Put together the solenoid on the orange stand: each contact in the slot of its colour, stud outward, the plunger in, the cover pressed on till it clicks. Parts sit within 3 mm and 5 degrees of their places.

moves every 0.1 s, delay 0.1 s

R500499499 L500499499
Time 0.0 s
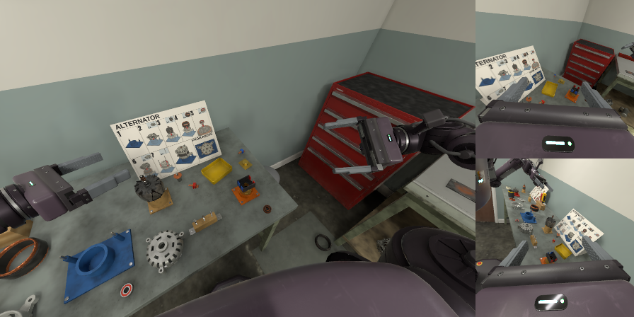C547 R556572318403524508497457590110e621539227 L426571305552526581585491449110e387601192

B504501497
B514504490
R499500500 B524506484
B525507483
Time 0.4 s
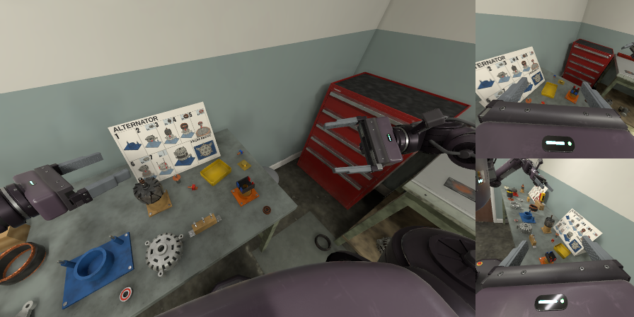C547 R556571319403523508497456590110e620539229 L426571305552526582585491449110e386601194

B516504490
L499500498
hold
hold
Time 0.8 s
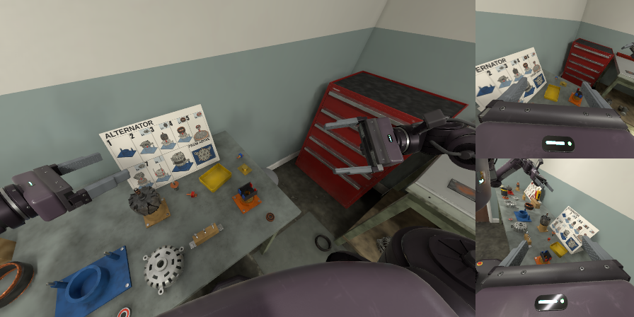C548 R556572317403524507496457590110e622539224 L426572304552527581585490449110e389601190

hold
hold
hold
hold
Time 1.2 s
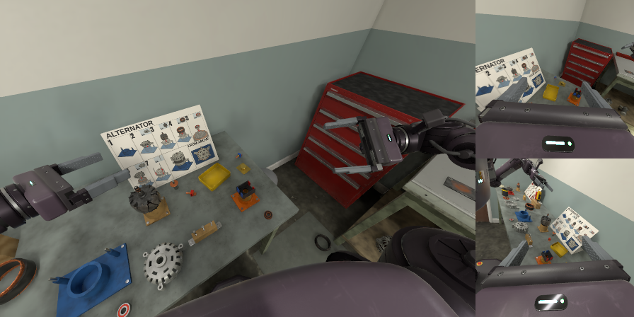C547 R556572319403524508497457590110e621539227 L426571305552527581585490449110e387601192

hold
hold
R500500499500500500460
R495506506499502498460
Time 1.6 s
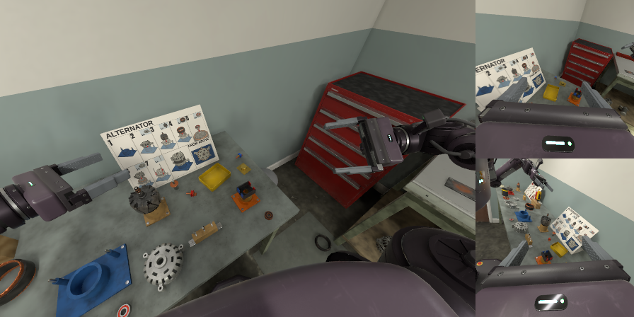C547 R556572319403524508497457590110e620539227 L426571305552527581585491449110e387601193

R490513513498505496460
R484522522497509494500
R480529529496512492500
R478532532494514491466
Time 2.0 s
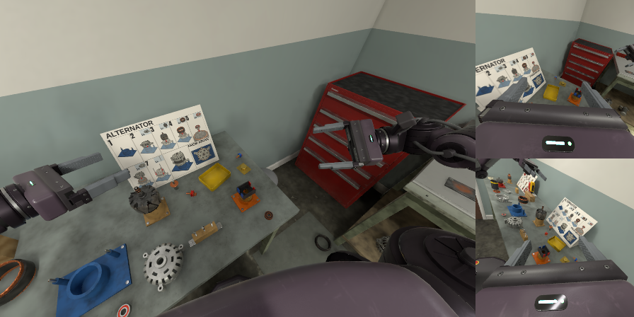C547 R549581328407532518504461592082e622539234 L426571305552527581585490449110e387601192

R477533534494514491500
R477533535494514491500
R478533535494514491500e503516538
R478532534493514491500
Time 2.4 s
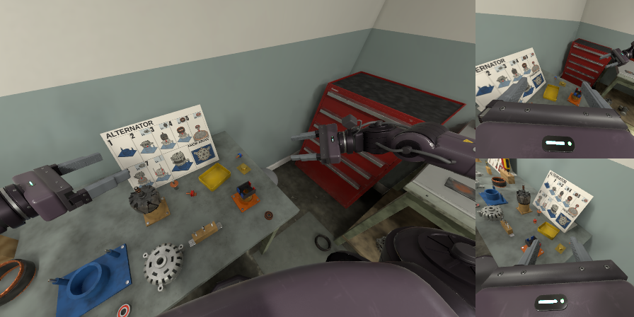C547 R539596344417546532518469593062e624543250 L426571305552527581585490449110e387601192

R477532533493514491500
R477532534493513491500
R478532534492513492500
R478532534492513492500
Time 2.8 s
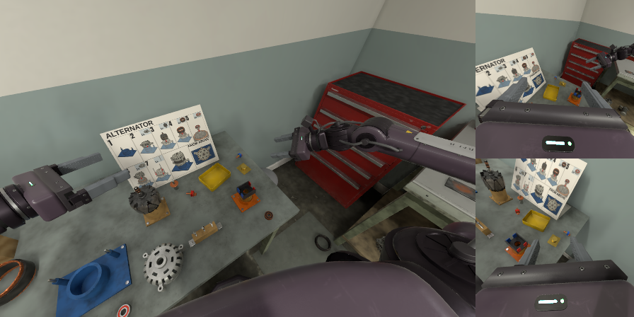C547 R529610359431560540533477592062e621553270 L426571305552527581585490449110e387601192

R478532533492512492500
R477532532491512493500
R477531532491512493500
R478532532491512493500e462518545
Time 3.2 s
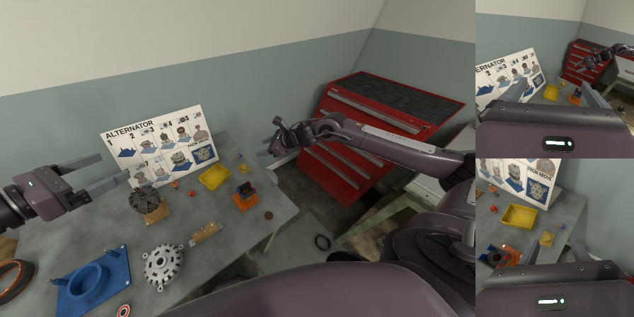C547 R519625374445572542547485587062e609565290 L426571304552527581585490449110e388601192

R478532531491512494500e458517541
R478533530490512494500e454515538
R479535528490511494500e449514535
R480533527491510495500
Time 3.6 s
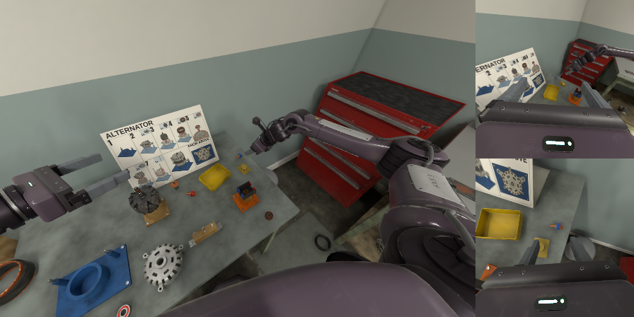C547 R510640387459583538560493580062e590571307 L426571304552527581585490449110e388601192

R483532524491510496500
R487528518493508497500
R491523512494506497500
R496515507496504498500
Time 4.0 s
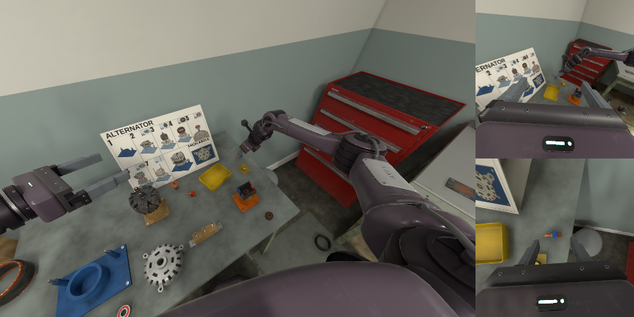C547 R504654396467589532569499573062e571575315 L426571304552527581585490449110e388601191

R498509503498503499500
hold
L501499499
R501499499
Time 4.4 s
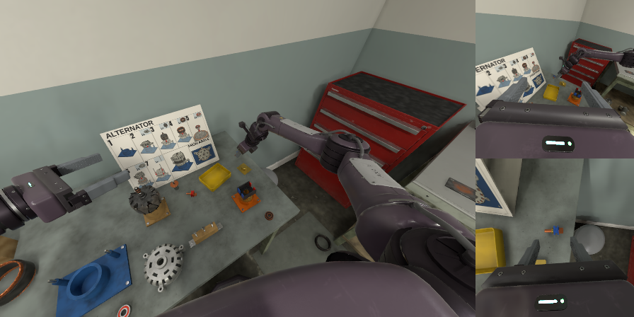C547 R503656397469590531570500571062e567576316 L426571304552527581585490449110e388601191

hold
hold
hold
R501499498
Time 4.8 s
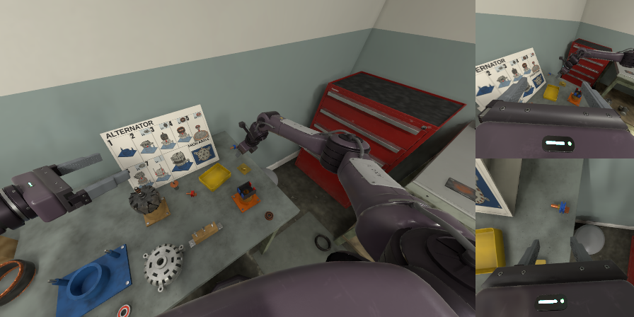C547 R503656397469590531571500571062e567576316 L426571304552527581585490449110e388601191

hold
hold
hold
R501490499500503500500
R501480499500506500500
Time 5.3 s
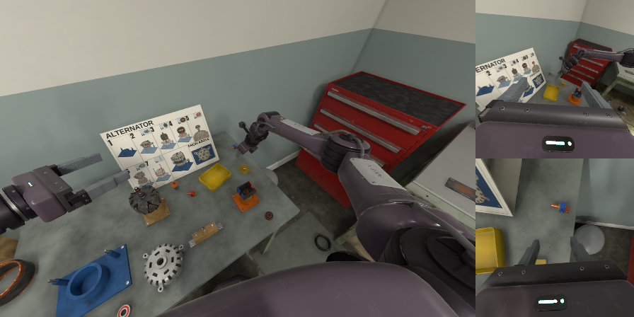C547 R503656397469590531571500570062e568575316 L426571304552527581585490449110e388601191

R501470500500511500500
R500464499500515500500
R499461499500517500500
R499464498500516500500
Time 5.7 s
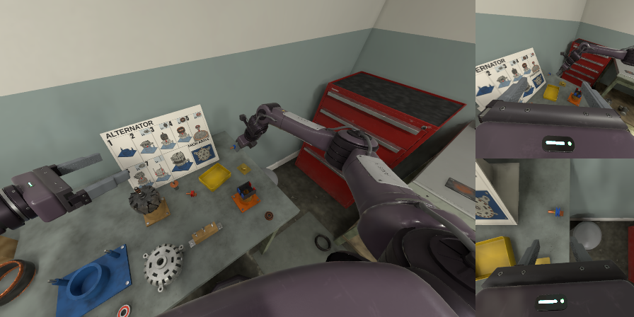C547 R503642397475590537583500556062e570571316 L426571304552527581585490449110e388601191

R499473499500512500500
R500483499499508500500
R500491499
R501497499500501500500
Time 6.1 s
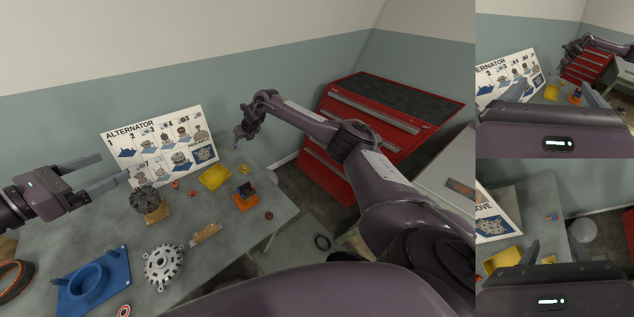C547 R503632397481590539591500542062e569568317 L426571304552527581585490449110e388601192

hold
hold
B501496503
B502486512
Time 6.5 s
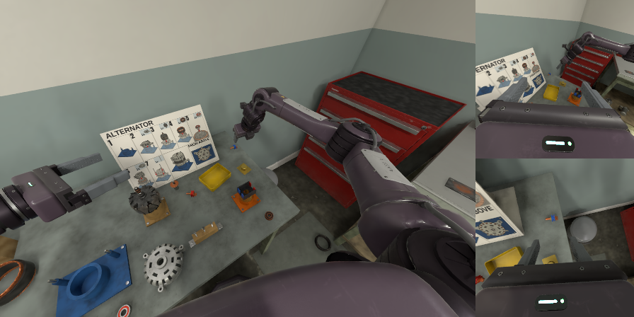C547 R503632397482590540591500541062e569568317 L426571304552526581585490449110e389601192

B503472524
B505459534
B507450541
B508445545
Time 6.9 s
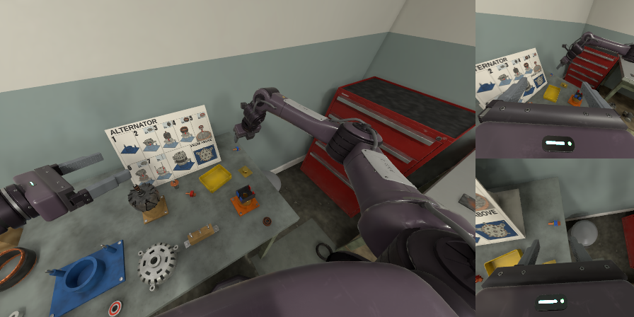C547 R504632397482590540591500541062e570568318 L427571305552526581585490449110e389601193

B508444547
B508448544
B506457537
B504468526
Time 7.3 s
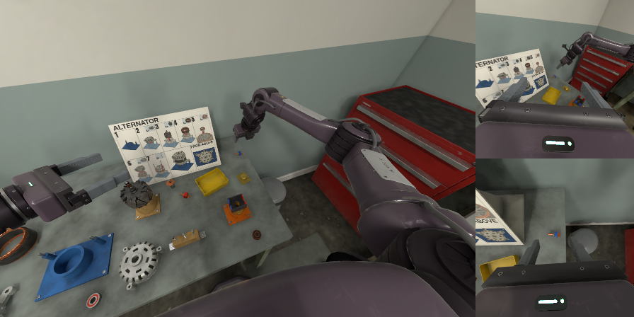C547 R502632398481590540591500542062e568568318 L426571305552526581585491449110e388602193

B502480514
hold
hold
hold
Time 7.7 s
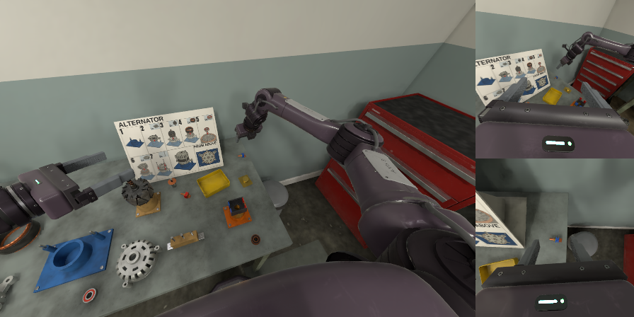C547 R506633398482590539591500541062e574569317 L430571305552527581585490449110e390601193

hold
hold
hold
hold
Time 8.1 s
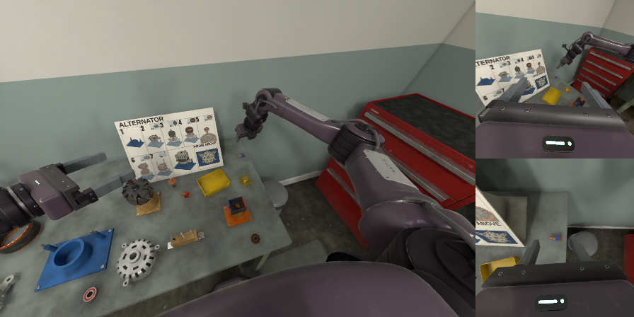C547 R507632398482590540591500542062e575569318 L430572305552526581585490449110e391601194

hold
hold
hold
L497502508499495501460
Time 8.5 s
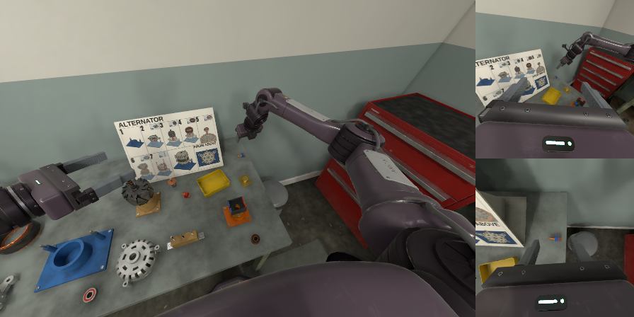C547 R507632398482590540591500542062e574569318 L430571305552526581585490449110e391601194

L493505518498490502460
L495508526497486503460
L499512531496483503500
L504517530495482502460
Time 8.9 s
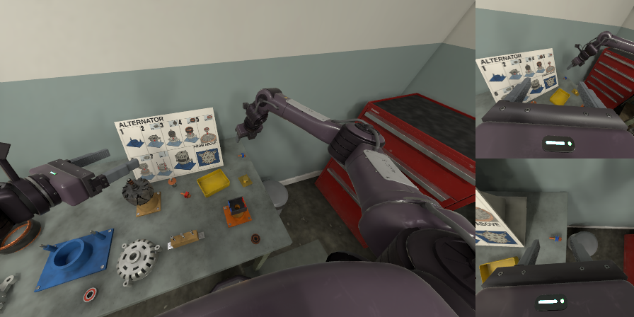C547 R507632398482590540591500542062e574569318 L427575316534532588594492467082e385595198

L507520526495482502460e491491521
L508523522494482502463e496501527
L508525519494482501500
L508527517493482501500
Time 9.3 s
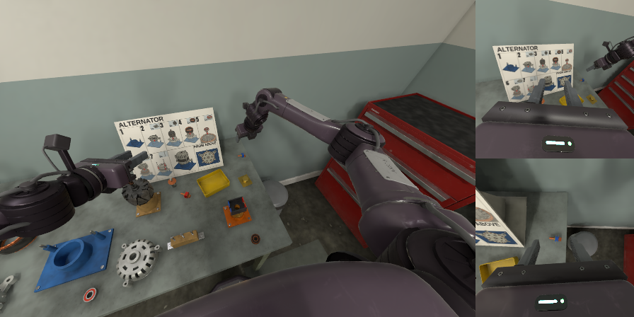C547 R507632398482590540591500542062e574569318 L429585326508540591600492494030e383594213

L507529514493482501500
L507529512493482500500
L507529510492482500500e531529533
L507529509492483500500e547538527
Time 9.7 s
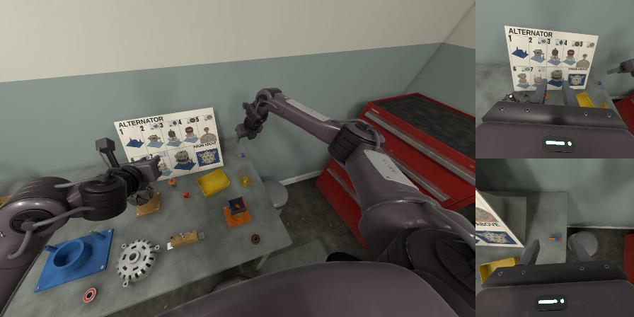C547 R506632398482590540591500542062e574569317 L431597331487549586598493518030e390601227

L506531508492483499500e548534514
L505532506491482498500e534522505
L505531504492482498500e520509505
L504530503492483497500e513504508
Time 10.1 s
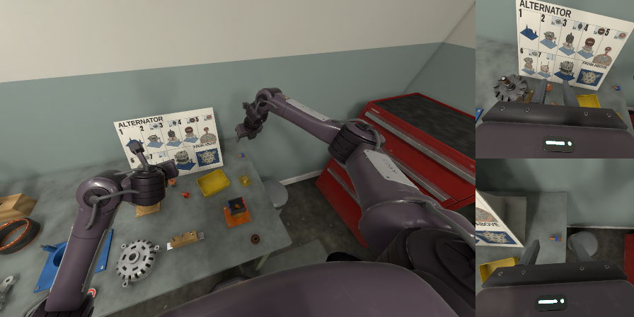C547 R506632398482590540591500542062e574569317 L433612335465561571588495547030e414617238

L504530504492483496500e512503508
L505531504493483496500e512502508
L505531503493483496500e512502509
L505531503493484494500
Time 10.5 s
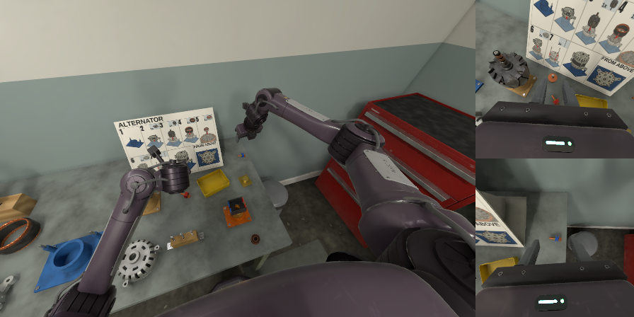C547 R506632397482590540591500542062e574569317 L435626337453571553573497568030e422618244

L505531502493484493500
L505531501493484493500
L506531501494484493500
L506531501495484493500
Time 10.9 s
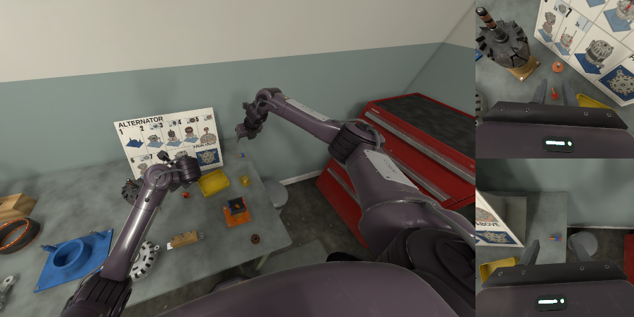C547 R506632398482590540591500542062e574569317 L436639338451581533553498585030e429618248

L505530500495485492500
L504528499495486491500
L504526499496486492500
L503521498498489494500
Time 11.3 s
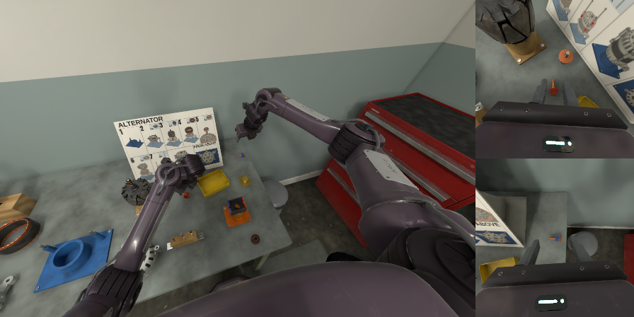C547 R506632397482590540591500542062e574569317 L438652338456588515533500594030e433618251

L502513498499493496500
L502507498
L502502499500499499500
hold
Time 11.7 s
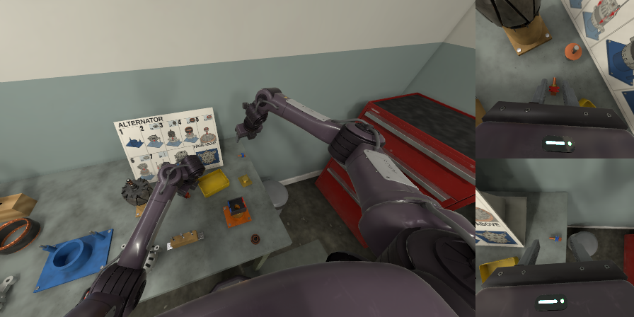C547 R506632397482590540591500542062e574569317 L438655337458590512526500596030e434618250

L501500500
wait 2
L497506501
L493512502
L492516501500499500500
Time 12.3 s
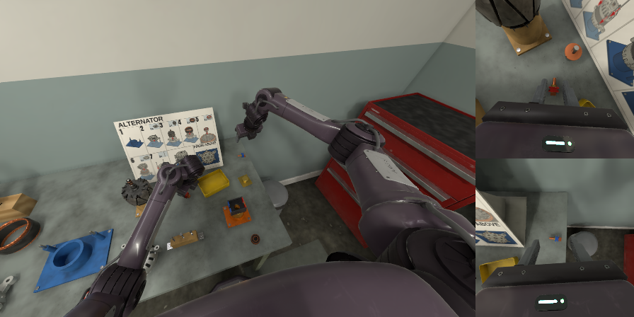C547 R506632397482590540591500542062e574569317 L437657338458590512526500596030e433618251

L493517501
L496514501
L499509500500500500470
L501504499
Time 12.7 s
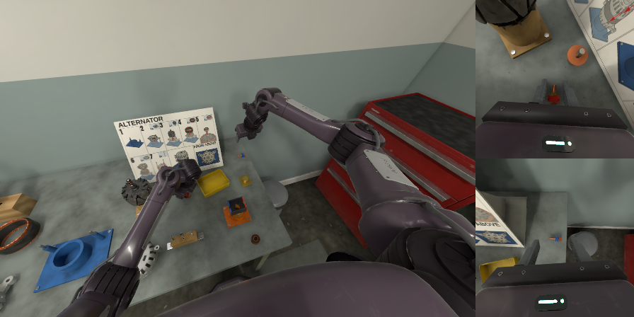C547 R506632397482590540591500542062e574569317 L434663338458590511525500597030e430617251

hold
L502501500
hold
hold
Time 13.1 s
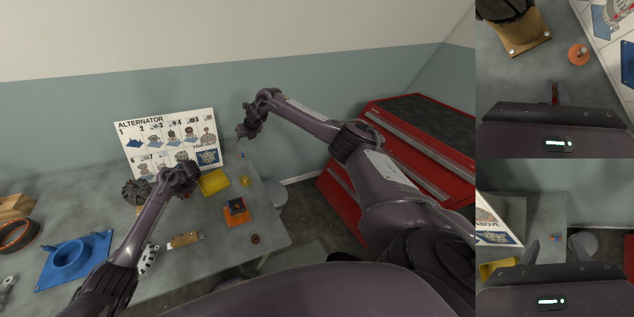C547 R506632397482590540591500542062e574569317 L434664338458590511525500597007e430617251

hold
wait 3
L502492499
L503483499500502501500
L507478500501507503500
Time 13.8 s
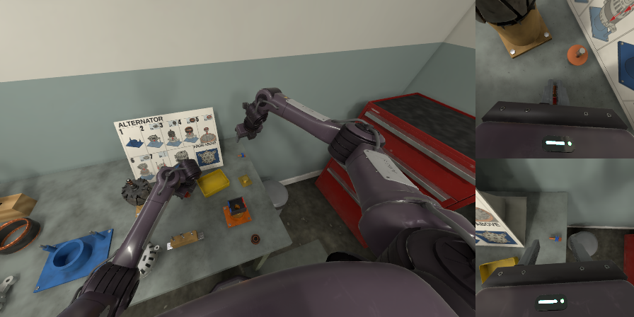C547 R506632397482590540591500542062e574569317 L434660338458590512527500596007e431617251

L512479502502512505500
L513483504502516506500
L512488505502518506500
L513490505503518505500
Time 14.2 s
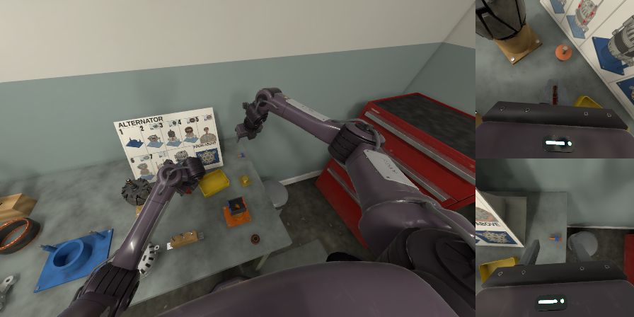C547 R506632397482590540591500542062e574569317 L439653340455586524548500588007e429617251

L514490504503518504500
L514491504503518504500
L515492504503518504500
L516492503503518503500
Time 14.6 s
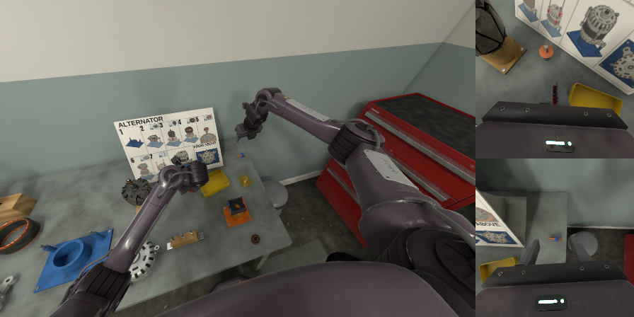C547 R506632397482590540591500542062e574569317 L445648342459582541570500571007e424615250

L516492503503519503500
L517492502503519502500
L517493502502518501500
L518493501502518501500
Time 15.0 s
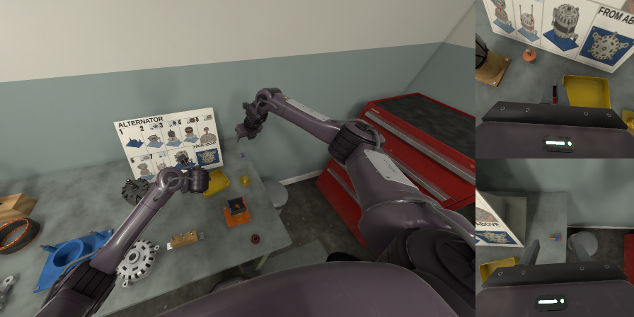C547 R506632397482590540591500542062e574569317 L452645343470578554587500549007e417612251

L518493500502519501500
L518493499502519501500
L518493499501519500500
L519493498501519500500
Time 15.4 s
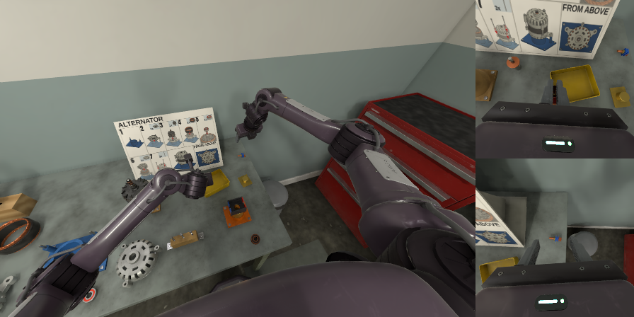C547 R506632397482590540591500542062e574569317 L459641343486576563598500522007e408605253

L519493496500519500500
L518493495500519500500
L518494495500519500500
L518494494499519500500
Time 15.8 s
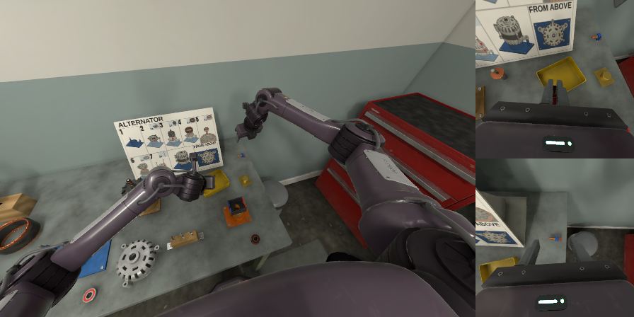C547 R506632397482590540591500542062e574569317 L467639341504576565600501492007e403600253

L518494493499519500500
L518495492498519500500
L517496490498519500500
L516495490498519501500
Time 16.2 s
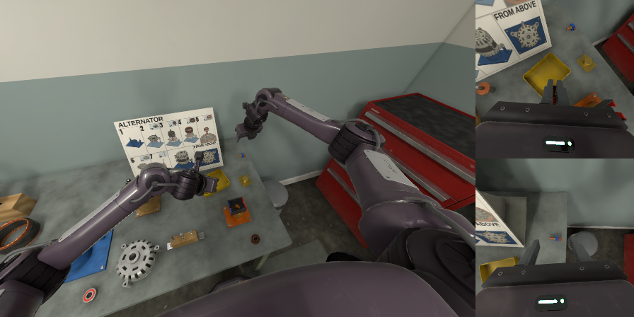C547 R506632397482590540591500542062e574569317 L474636338523578559593500464007e400597254

L516496489497519501500
L516497488497519502500
L516497488497518502500
L515497487496518502500
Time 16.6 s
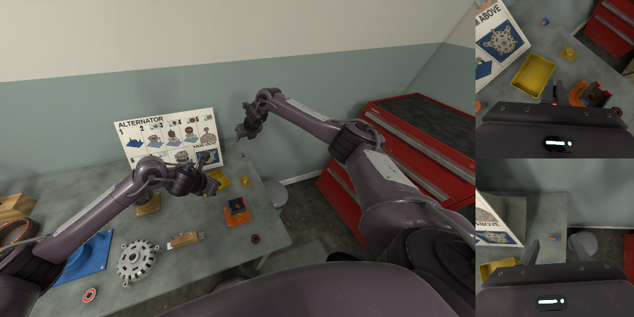C547 R506632397482590540591500542062e574569317 L480634333536580547579501439007e400594256

L513498486496518503500
L513498486497518504500
L513499486497519504500e498487508
L512499485496519505500e495478511
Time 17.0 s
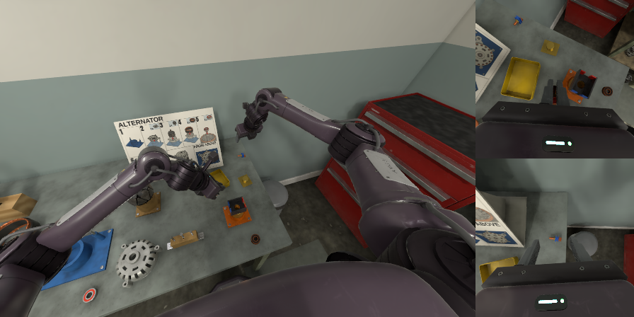C547 R506632397482590540591500542062e574569317 L485633327543585532559501419007e402590262

L511499485496518505500e494473512
L511501483497517506500e495472511
L512502481497516506500e496473510
L514505479498512504500e497480506
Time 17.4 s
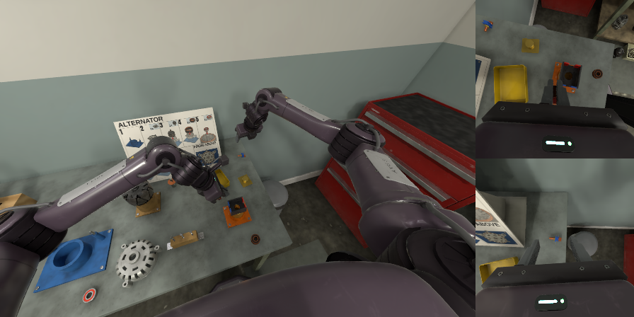C547 R506632397482590540591500542062e574569317 L490633319542589516536501407007e403577269

L515509479499506502500
L513510486
L508510494
L504506498
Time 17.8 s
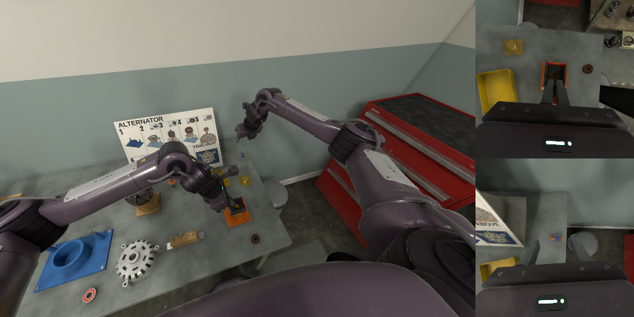C547 R506632397482590540591500542062e574569317 L494637314541590513531500405007e404577271

hold
hold
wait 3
L503501500
hold
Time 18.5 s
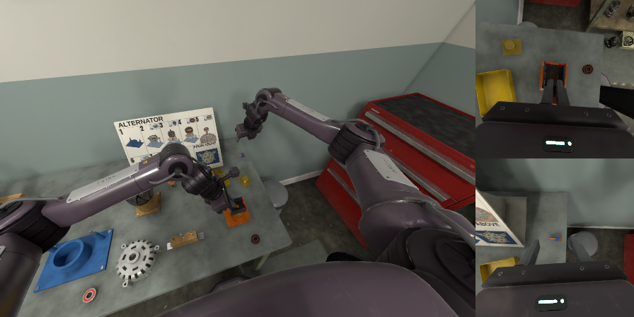C547 R506632397482590540591500542062e574569317 L495638313541590513531500405007e404577271

hold
hold
L510501502
L519502505
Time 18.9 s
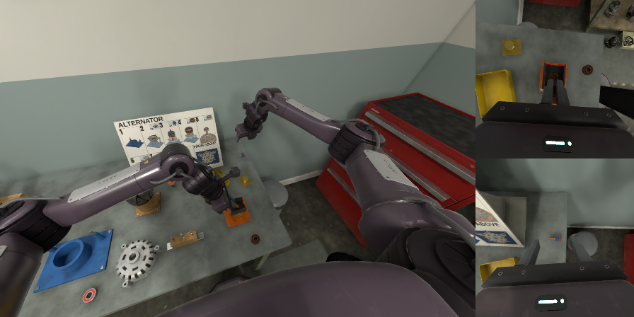C547 R506632397482590540591500542062e574569317 L495638314541590513531500405007e406578272

L527502509500500501500
L531501511
L531501510
L527502508500500500500
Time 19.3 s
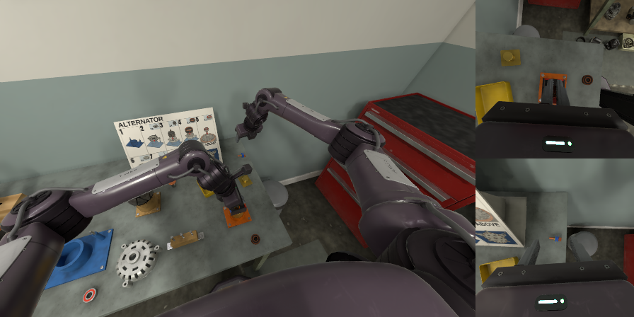C547 R506632397482590540591500542062e574569317 L507638317541591513530500405007e417577278

L517505505
L507508502
L503507500500500500500
L502505500
